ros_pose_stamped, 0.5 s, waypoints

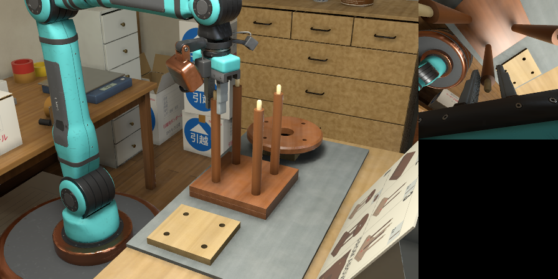R 574 8 239, -1 0 -100, 97 -25 -1, 30. Camera 1195 -793 659, -56 70 -45, 78 62 -1
pose: {position: {x: 0.5738, y: 0.0081, z: 0.2394}, orientation: {x: -0.790, y: -0.613, z: 0.003, w: 0.002}}
gripper: {position: 0.0299}

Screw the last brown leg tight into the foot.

pose: {position: {x: 0.5739, y: 0.0083, z: 0.2392}, orientation: {x: -0.258, y: -0.966, z: 0.002, w: -0.001}}
